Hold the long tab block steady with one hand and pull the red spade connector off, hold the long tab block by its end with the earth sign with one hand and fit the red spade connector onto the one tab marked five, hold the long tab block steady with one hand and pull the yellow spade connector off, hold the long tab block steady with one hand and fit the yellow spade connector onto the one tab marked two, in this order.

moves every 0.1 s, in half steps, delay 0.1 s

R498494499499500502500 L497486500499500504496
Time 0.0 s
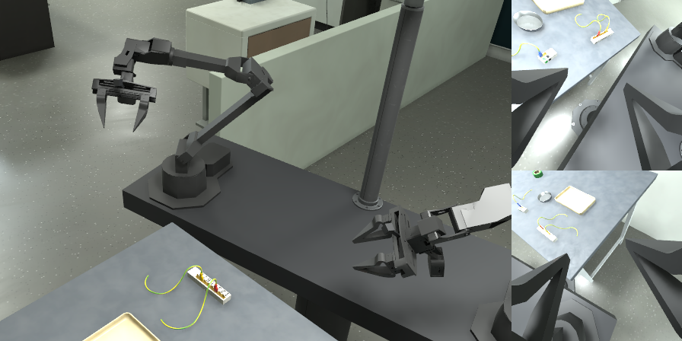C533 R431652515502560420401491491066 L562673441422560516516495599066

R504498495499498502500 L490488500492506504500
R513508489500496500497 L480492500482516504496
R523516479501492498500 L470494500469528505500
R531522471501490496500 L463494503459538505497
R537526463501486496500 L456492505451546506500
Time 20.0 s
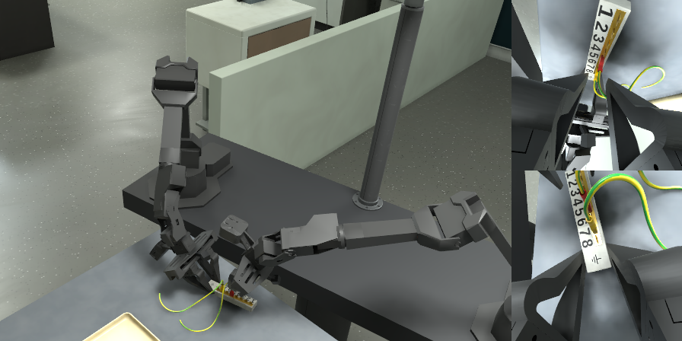C533 R493718456558578474448510415024 L501706451449582527449497414022

R501502498500498500500 L452430525501500508500
R501504498502498501500 L454484529
L467540525500502500500
L479552512
L485546497
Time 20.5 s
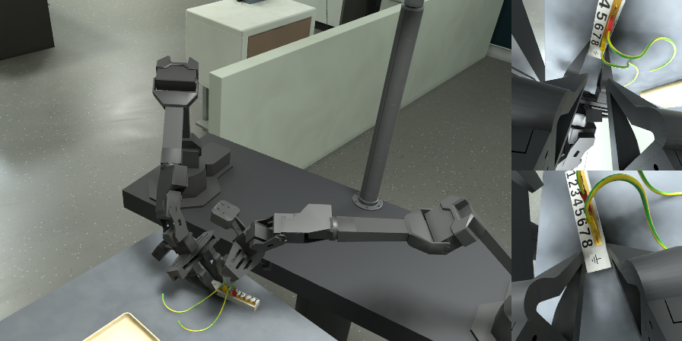C533 R493718456558578475449510414024 L495702455448581528449497414022

L489538492
L496536492500498503500
L498522493
L498508499
hold
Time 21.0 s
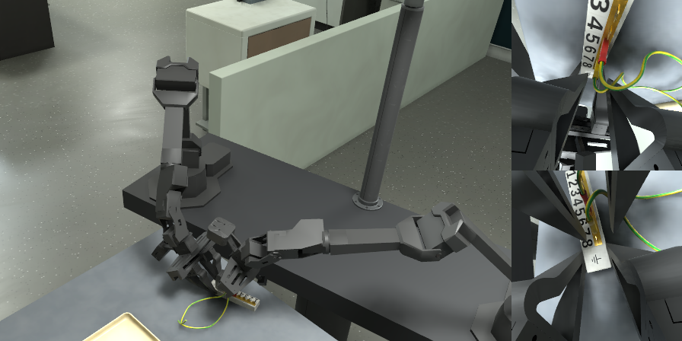C533 R493718456558578475449510414024 L494712454448581527449497414022

hold
hold
L499472502501500506500
L500460503501500508500
L502458504502502511500
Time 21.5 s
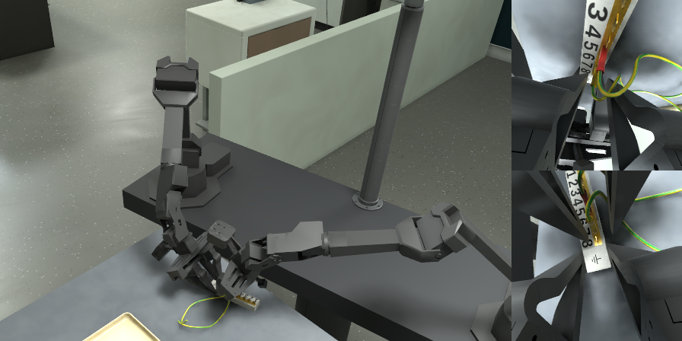C533 R493718456558578475449510414024 L495714454449581527449497414022

L502452504
L502450504
L498452503501498508478
L496452502
hold
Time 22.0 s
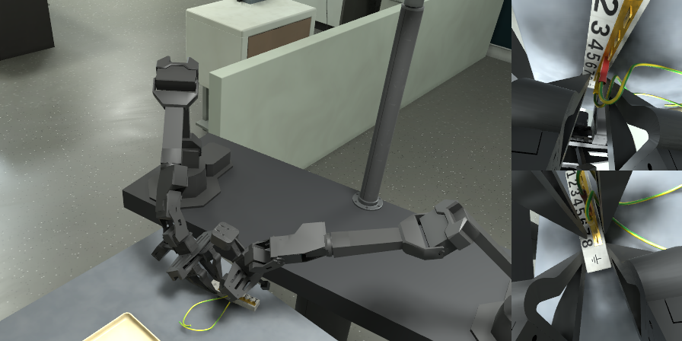C533 R493718456558578475449510414024 L496714454448581528449497414005

hold
hold
hold
hold
hold
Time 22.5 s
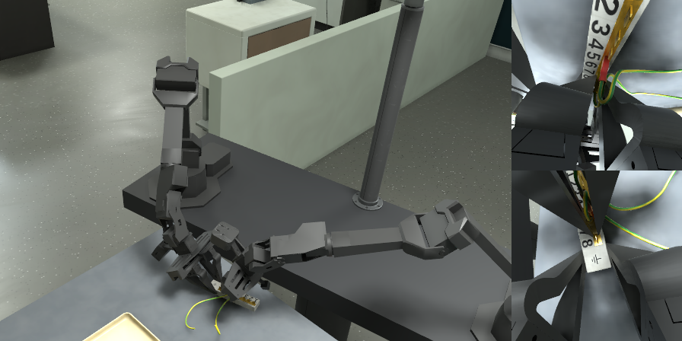C533 R493718456558578475449510414024 L496714454448581528449497414004

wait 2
R496512505502498504500 L490442503501500513500
R495520511504498505500 L485428504501500516500
R491526516506498505500 L479404502503500520500
R490532520508496506500 L473382503504498525500
R492534521 L469372505506498526500
L465364507506498529500
L464362506
L464360506
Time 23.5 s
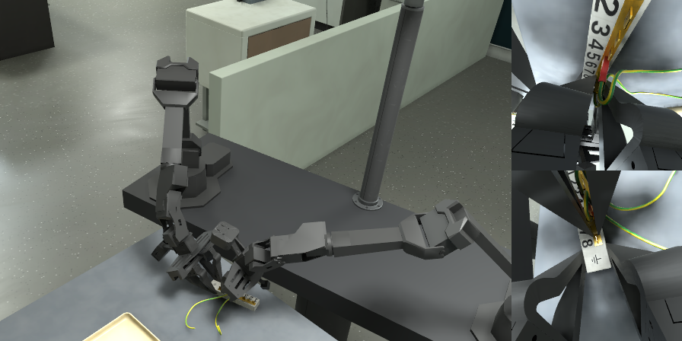C533 R493718456558578475450509414024 L496714454448581528449496414004

R492536521
L466366505
L468366504507498528500
hold
L468366504
